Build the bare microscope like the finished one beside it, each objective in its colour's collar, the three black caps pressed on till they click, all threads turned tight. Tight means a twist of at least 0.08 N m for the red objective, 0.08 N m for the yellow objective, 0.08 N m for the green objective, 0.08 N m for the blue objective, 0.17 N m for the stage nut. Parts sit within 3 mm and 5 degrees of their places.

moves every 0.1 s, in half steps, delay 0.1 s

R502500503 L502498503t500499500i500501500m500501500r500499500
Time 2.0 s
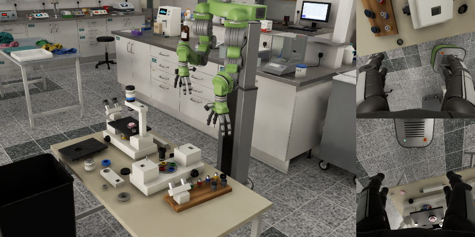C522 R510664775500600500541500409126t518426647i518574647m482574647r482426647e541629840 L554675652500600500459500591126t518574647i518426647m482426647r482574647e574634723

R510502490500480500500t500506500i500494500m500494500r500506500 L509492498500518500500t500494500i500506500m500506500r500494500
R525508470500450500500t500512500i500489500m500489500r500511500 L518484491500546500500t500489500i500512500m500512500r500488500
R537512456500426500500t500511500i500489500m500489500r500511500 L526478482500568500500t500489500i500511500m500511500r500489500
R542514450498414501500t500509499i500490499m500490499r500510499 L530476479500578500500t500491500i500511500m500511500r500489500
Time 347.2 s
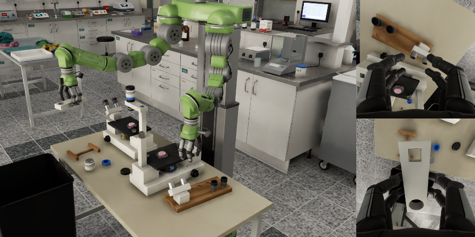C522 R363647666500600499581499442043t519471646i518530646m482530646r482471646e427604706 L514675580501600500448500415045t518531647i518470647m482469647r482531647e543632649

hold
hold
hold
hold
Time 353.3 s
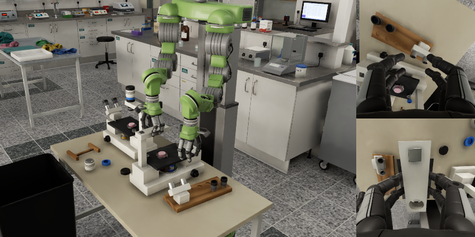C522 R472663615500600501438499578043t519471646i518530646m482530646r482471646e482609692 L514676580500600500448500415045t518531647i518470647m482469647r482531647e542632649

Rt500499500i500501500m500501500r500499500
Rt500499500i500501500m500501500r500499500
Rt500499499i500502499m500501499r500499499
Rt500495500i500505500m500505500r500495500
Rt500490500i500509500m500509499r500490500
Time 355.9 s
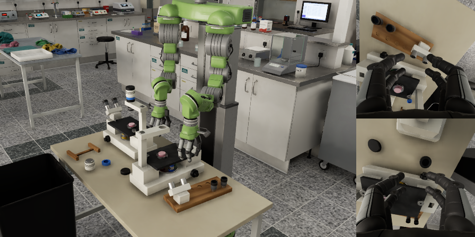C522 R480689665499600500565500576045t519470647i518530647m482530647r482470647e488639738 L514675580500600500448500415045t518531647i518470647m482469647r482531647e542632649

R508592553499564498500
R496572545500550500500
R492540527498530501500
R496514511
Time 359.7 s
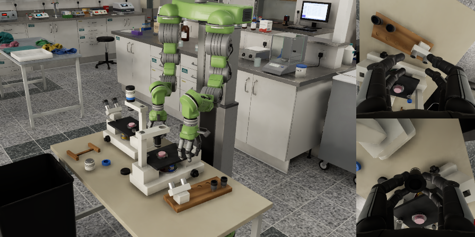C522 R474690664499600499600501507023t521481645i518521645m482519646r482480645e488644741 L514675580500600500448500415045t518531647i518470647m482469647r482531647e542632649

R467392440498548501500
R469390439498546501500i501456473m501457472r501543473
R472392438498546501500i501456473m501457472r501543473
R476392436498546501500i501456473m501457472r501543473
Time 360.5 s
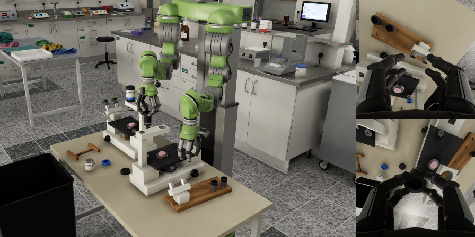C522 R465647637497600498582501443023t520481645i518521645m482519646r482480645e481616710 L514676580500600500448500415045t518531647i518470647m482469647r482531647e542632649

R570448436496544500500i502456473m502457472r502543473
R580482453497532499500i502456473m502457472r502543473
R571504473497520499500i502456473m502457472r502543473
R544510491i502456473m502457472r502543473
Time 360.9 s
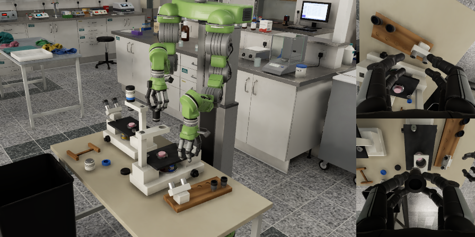C522 R478638624496600497564500423023t520481645i518521645m482519646r482480645e485605698 L514676580500600500448500415045t518531647i518470647m482469647r482531647e542632649

Ri502456473m502457472r502543473e508470508
R500500504i502456473m502457472r502543473
R500502504500500500500i502456472m502457472r502543473
Ri502456472m502457472r502543473
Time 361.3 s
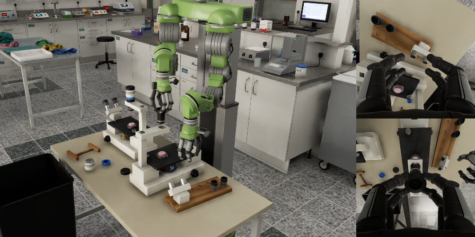C522 R481639623497600497562499421023t520481645i518521645m482519646r482480645e487607696 L514675580500600500448500415045t518531647i518470647m482469647r482531647e542632649

Ri502456472m502457472r502543473
Ri503456472m503457472r503543472
Ri503456472m503457472r503543472
R503502507i503456472m503457472r503543473
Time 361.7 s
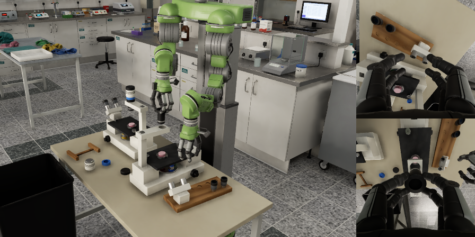C522 R482639623496600497562500421023t520481645i518521645m482519646r482480645e487607696 L514676580500600500448500415045t518531647i518470647m482469647r482531647e542632649

R510510513i503456472m503457472r503543473e503504507
R513516514i503456472m503457472r503543473e502506510
R509516509i503456472m503457472r503543473e501508506
R502516504t496530484i503456472m503457472r503543473e498508501
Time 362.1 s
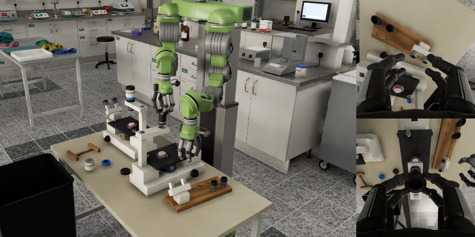C522 R483642625496600497562500421023t520481645i518521645m482519646r482480645e488608698 L514675580500600500448500415045t518531647i518470647m482469647r482531647e542632649

R499514503i503456472m503457472r503543473e497506499
R499512503i503456472m503457472r503543473e498504501
R499512503t497530484i503456472m503456472r503543473e498504501
R500510504i503456472m503456472r503543473e498502501
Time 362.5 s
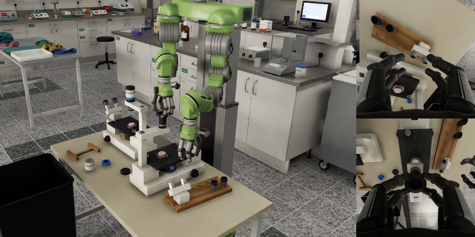C522 R483645624496600497562500421023t520481645i518521645m482519646r482480645e488610699 L514676580500600500448500415045t518531647i518470647m482469647r482531647e542632649

R502508504i503456472m503456472r503543473e498500501
R502504504i503456472m503456472r503543473e499498498
Ri503456472m503456471r503543472e499498498
Ri503456472m503456472r503543472
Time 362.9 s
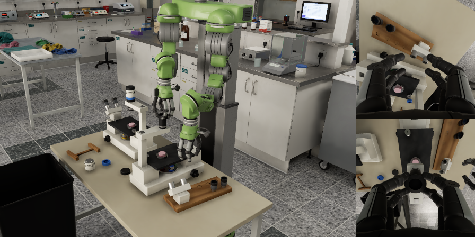C522 R483647625496600497562500421023t520481645i518521645m482519646r482480645e488610699 L514675580500600500448500415045t518531647i518470647m482469647r482531647e542632649

Ri503456472m503456472r503543472
Ri503456472m503456472r504543473
R501502502i504456472m504456472r504543473
R501512502i504456472m504456472r504543473
R500522504i504456472m504456472r504543473
R500526504i504456472m504456472r504543473
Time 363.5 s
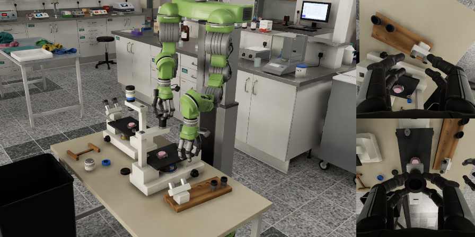C522 R483648624496600497562500421023t520481645i518520645m482519646r482480645e488611699 L514676580500600500448500415045t518531647i518470647m482469647r482531647e542632649

R499526503i504456472m504456472r504543473
R499526503i504456472m504456472r504543473
R499524503i504456472m504456472r504543473
R502524504i504456472m504456472r504543473
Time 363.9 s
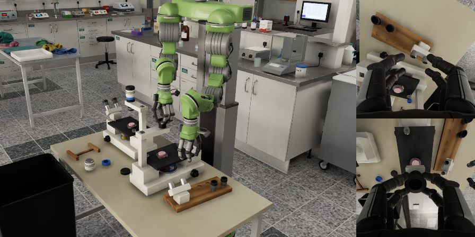C522 R483654624496600497562500421023t520481645i518521645m482519646r482480645e488615700 L514676580500600500448500415045t518531647i518470647m482469647r482531647e542632649

R502520504i504456472m504456472r504543473
R502516504i504456472m504456472r504543473
R499508503t499516494i503475489m503475489r503525489
R499504503t500501500i500499500m500499500r500501500
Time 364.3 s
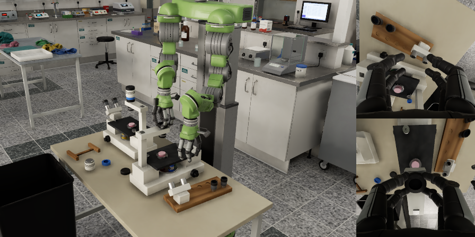C522 R483659624496600497562500421023t520481645i518520645m482519646r482480645e488618700 L514676580500600500448500415045t518531647i518470647m482469647r482531647e542632649

Rt500499500i500501500m500501500r500499500
Rt499499500i500501500m500501500r500499500
Rt499498500i500501500m500501500r500499500
Rt499498500i500501500m500502500r500499500
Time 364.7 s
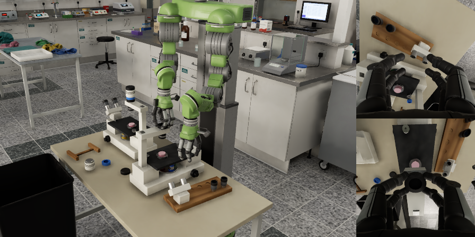C522 R483659624496600497562500421029t520479646i518523646m482521646r482477646e488618700 L514676580500600500448500415045t518531647i518470647m482469647r482531647e542632649

Rt499492500i500506500m500509500r500494500
Rt499491500i500508500m500510500r500492500
Ri500507500r500492500
Rt499498500i500503500m500503500
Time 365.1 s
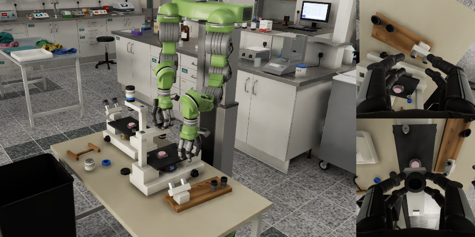C522 R483659624496600497562500421041t519471646i518528646m482528646r482472646e488618700 L514676580500600500448500415045t518531647i518470647m482469647r482531647e542632649

Rt500501501i500500501m500500501r500499501
Rt500501501r500501501
Ri500499500m500499500r500502500
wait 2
R502482504
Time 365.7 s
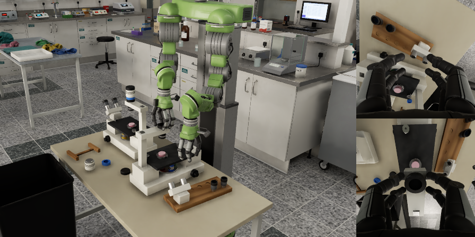C522 R483659624496600497562500421045t519470647i518531647m482531647r482469647e488618701 L514676580500600500448500415045t518531647i518470647m482469647r482531647e542632649

R500462504t500497500i500503500m500503500r500497500 L495496504500502500500
R484442509 L469480509500508500500
R463434514t500498500i500502500m500502500r500498500 L439462516500516500500
R427436524 L409446523500524500500
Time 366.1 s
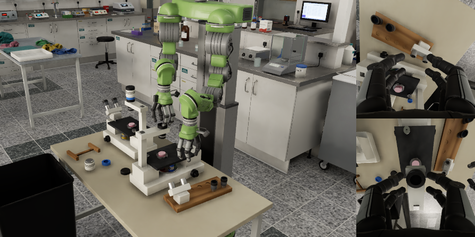C522 R482653625496600497562500421049t519468647i518532646m482532646r482468646e487615700 L512674581500600500446501416045t518531647i518470647m482469647r482531647e541631649

R396448533 L395438529500528500500
R379464538 L386434535498528501500
R376478540 L389436541498530501500
R375484543502502499500 L391440551501530502500
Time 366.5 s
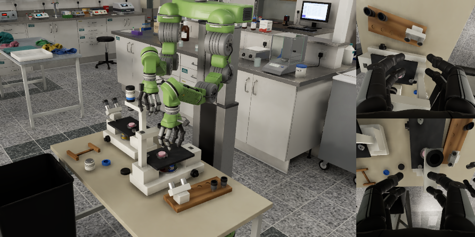C522 R463642630497600496562499421049t519467647i518533646m482533646r482467646e480607703 L491663586501600500432500427045t518531647i518470647m482469647r482531647e533624646

R377490548502504499500 L394446558501530502500
R379494552 L394458567501530502500
R380498555501504502500 L394468576501530502500
R383500561501506502500 L397482583501530502500
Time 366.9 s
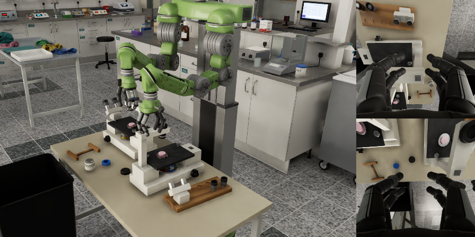C522 R438640639498600497560499420049t519467647i518533646m482533646r482467646e470605707 L469652597501600500418500443045t518531647i518470647m482469647r482531647e523615645

R384504569 L399494589501530502500
R392508577500504500500 L405510591501528502500
R397510583500504500500 L407518592501528502500
R406512590501504502500 L412528594501530502500
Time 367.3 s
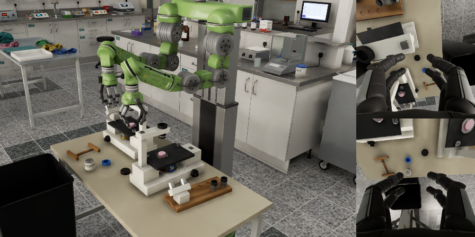C522 R413641653498600497558499418049t519467647i518533646m482533646r482467646e460604711 L448651614501600500407501462045t518531647i518470647m482469647r482531647e512613649

R414512597503506501500 L415536595501530502500
R427514607 L417542594501530502500
R439518615502504499500e487492550 L419546593501528502500
R453520621500504500500 L421550592500528504500
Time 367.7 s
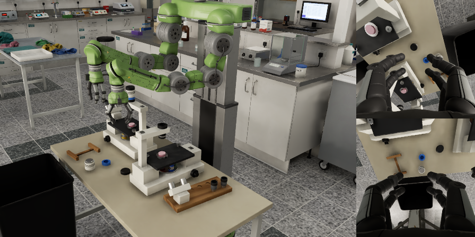C522 R395644672498600498555499417049t519467647i518533646m482533646r482467646e454606719 L429658633501600500402501483045t518531647i518470647m482469647r482531647e500616654

R464522626501506502500 L423552589500528504500
R477522626503504501500 L437546576500524504500
R489524628504504498500e508546547 L452536559502520504500e462472523
R500524629502504499500e514550546 L474522531e481474511
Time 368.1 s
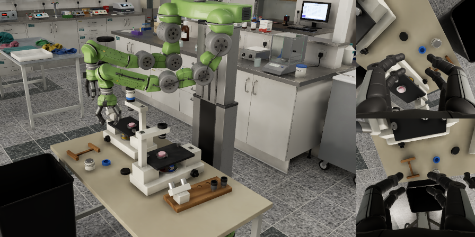C522 R386649698498600498553499415049t519467647i518533646m482533646r482467646e455607731 L413668651501600499400501502045t518531647i518470647m482469647r482531647e489617661

R510524627502506499500e524538544
R518524625e528528542 L503500497e501502497
R524524627504504498500e532524538
R528526628504504498500
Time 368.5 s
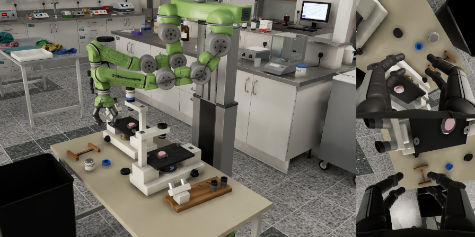C522 R387654724499600498550499413049t519467647i518533646m482533646r482467646e460615741 L409671656500600500400500507045t518531647i518470647m482469647r482531647e487613663

R530528627502504499500
R534530625502504499500e530526528 Le497496499
R537530623504506498500
R541530622
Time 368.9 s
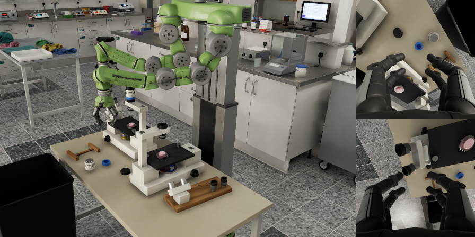C522 R392660751499600498548499412049t519467647i518533646m482533646r482467646e467619748 L409671655500600500400500507045t518531647i518470647m482469647r482531647e487613663

R543528621
R545530620502502499500
R545532620
R545532620
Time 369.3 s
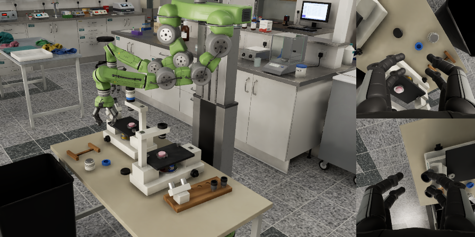C522 R401666776500600499545499411049t519467647i518533646m482533646r482467646e472623753 L409671655500600500400500507045t518531647i518470647m482469647r482531647e487613663

R546532618
R541528602e500502524
R533522579e498498521
R519512544503500501500e499498512
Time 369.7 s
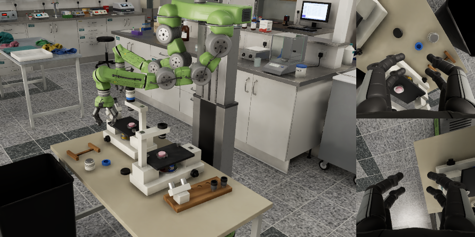C522 R409673800500600499545499411049t519467647i518533646m482533646r482467646e472624758 L409671655500600500400500507045t518531647i518470647m482469647r482531647e487613663

hold
hold
hold
hold
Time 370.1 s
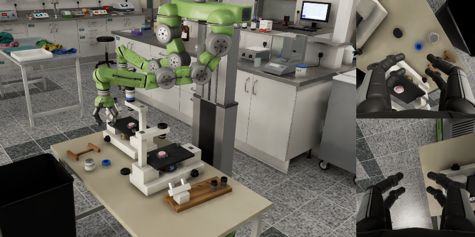C522 R411675805500600500545500411049t519467647i518533646m482533646r482467646e472624759 L409671655500600500400500507045t518531647i518470647m482469647r482531647e487612663

R503498501
R504498500 L504498500
hold
hold
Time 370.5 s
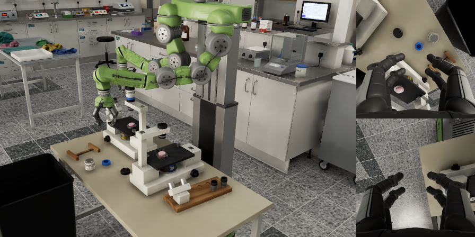C522 R411675805500600500545500411049t519467647i518533646m482533646r482467646e473624759 L409671655500600500400500507045t518531647i518470647m482469647r482531647e487612663

R504498498
hold
hold
R502502499 L504502500
R503510501e498512501 L504510500e498516501
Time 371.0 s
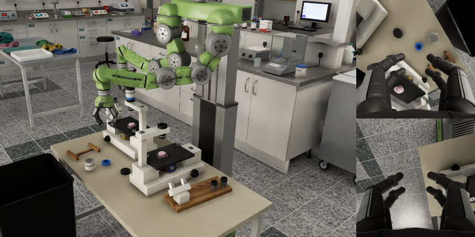C522 R412675805500600500545500411049t519467647i518533646m482533646r482467646e473624759 L410671655500600500400500507045t518531647i518470647m482469647r482531647e487613663

R503524501e498526501 L504524500e496530500
R504538498e498542501 L502538499e496542500
R502548499e498550501 L501548497e496548500
R502558499e498554501 L502558499e498554501
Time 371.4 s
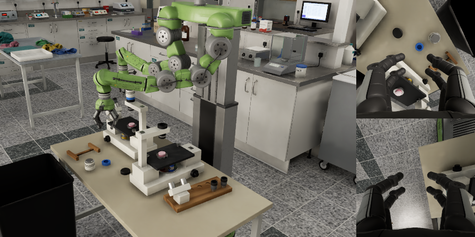C522 R412680805500600500545500411049t519467647i518533646m482533646r482467646e473629759 L410676655500600500400500507045t518531647i518470647m482469647r482531647e487618663

R503558501e500554500 L503558501e498552501
R504550500e500550500 L503550501e498548501
R504546498e498548501 L504546500e498546501
R502542499e498546501 L504542498e498544501
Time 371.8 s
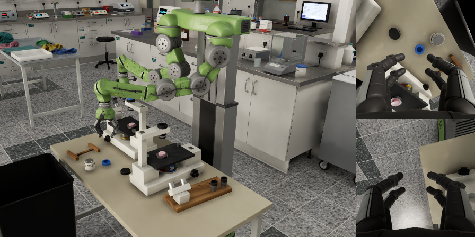C522 R412692805500600500545500411049t519467647i518533646m482533646r482467646e473640759 L410688655500600500400500507045t518531647i518470647m482469647r482531647e487629663

R502544499e498546501 L504544498e498546501
R502542499e498546501 L502542499e498546501
R504544498e498548501 L503544501e498546501
R502544499e498548501 L503544501e498546501
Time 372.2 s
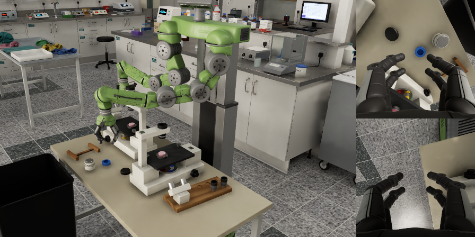C522 R412701805500600500545500411049t519467647i518533646m482533646r482467646e473650759 L410697655500600500400500507045t518531647i518470647m482469647r482531647e487639663

R503540501e498544501 L503542501e498544501
R503532501e498538501 L502532499e498538501
R504518500e498526501 L502518499e497526499
hold
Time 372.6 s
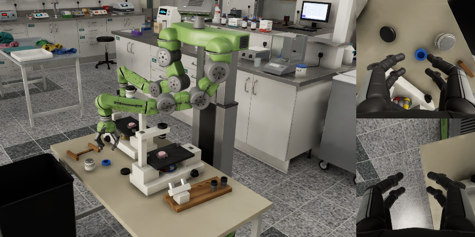C522 R412710805500600500545500411049t519467647i518533646m482533646r482467646e473659759 L410706655500600500400500507045t518531647i518470647m482469647r482531647e487648663

R502500499
R502500499
hold
hold
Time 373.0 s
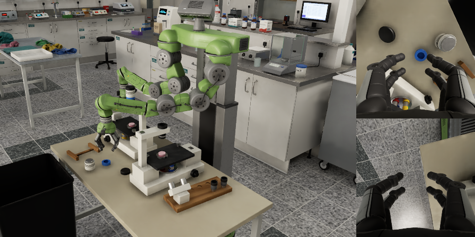C522 R412711805500600500545500411049t519467647i518533646m482533646r482467646e473660759 L410707655500600500400500507045t518531647i518470647m482469647r482531647e487649663

L493526510499518498500
L484554518499536498500
L479566522500542500500
L480560520501538502500
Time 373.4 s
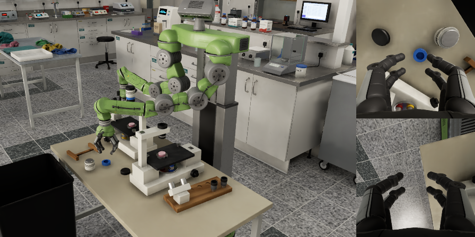C522 R412711805500600500545500411049t519467647i518533646m482533646r482467646e473660759 L407714658501600500402501522045t518531647i518470647m482469647r482531647e484649663

L490538511501524502500
L498514505
L503500501499502503500
hold
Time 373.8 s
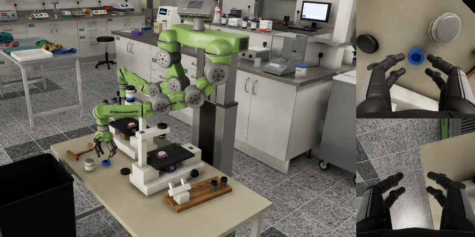C522 R412711805500600500545500411049t519467647i518533646m482533646r482467646e473660759 L405720660501600500407501536045t518531647i518470647m482469647r482531647e481648664

hold
L502520499
L502542499
L504554498
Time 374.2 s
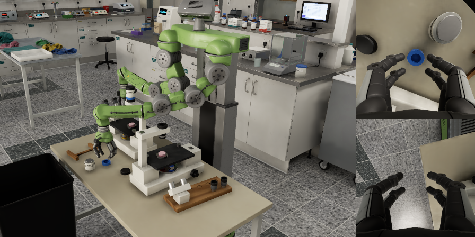C522 R412711805500600500545500411049t519467647i518533646m482533646r482467646e473660759 L405723660501600500407501536045t518531647i518470647m482469647r482531647e481649665

L502548499501500502500
L504530498
hold
hold
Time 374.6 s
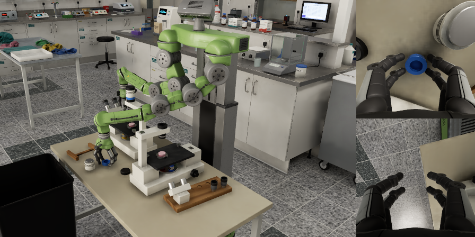C522 R412711805500600500545500411049t519467647i518533646m482533646r482467646e473660759 L405731659500600500407500536045t518531647i518470647m482469647r482531647e480650664

L503498501t500497500i500503500m500503500r500496500
Lt500494500i500505500m500506500r500494500
Li500505500
Lt500494500i500505500m500506500r500494500
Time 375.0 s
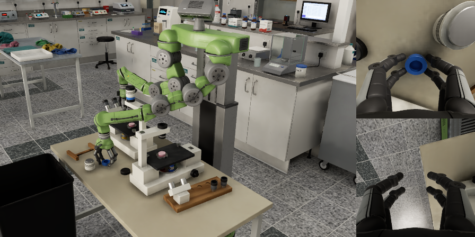C522 R412711805500600500545500411049t519467647i518533646m482533646r482467646e473660759 L405732660500600500407500536038t518526647i518473647m482473647r482527647e480650664

Lt500494500i500505500m500506500r500494500
Lt500497500i500501500m500501500r500499500
Lt500492497i500512496m500513496r500487496
Lt500483493i500525490m500525489r500475489
Lt500477490i500533485m500534484r500467484
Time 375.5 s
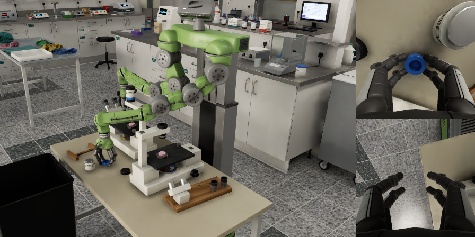C522 R412711805500600500545500411049t519467647i518533646m482533646r482467646e473660759 L405731660500600500407500536032t518523647i518475647m482475647r482524647e480650664

Lm500532485
Li500529487m500530486r500471487
Lt499480491
hold
L504496498
L502486499
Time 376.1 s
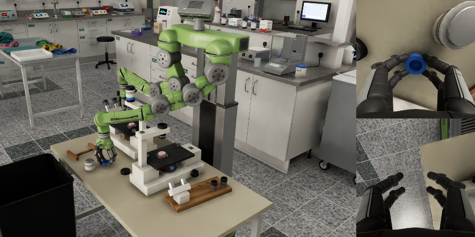C522 R412711805500600500545500411049t519467647i518533646m482533646r482467646e473660759 L405731660500600500407500536025t519520646i518479645m482480646r482520646e480650664

L502470499500498500500
L504442494500484500500
L505418487500468500500
L503394477501450502500
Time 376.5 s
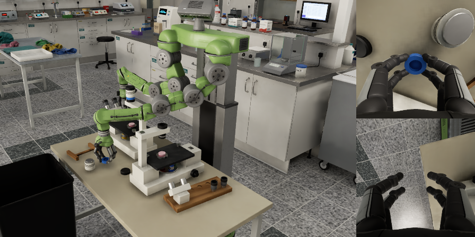C522 R412711805500600500545500411049t519467647i518533646m482533646r482467646e473660759 L405726659500600500405500532025t519520646i518479645m482480646r482520646e481650664

L503378468499440503500
L503368462498434501500
L501368458500434500500
L500368456500434500500
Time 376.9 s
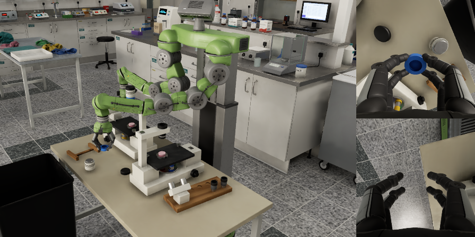C522 R412711805500600500545500411049t519467647i518533646m482533646r482467646e473660759 L405702653498600499400498494025t519520646i518479645m482480646r482520646e483646662

L501368453501434502500
L503368453501434502500
L504372455501436502500
L504386461500444500500
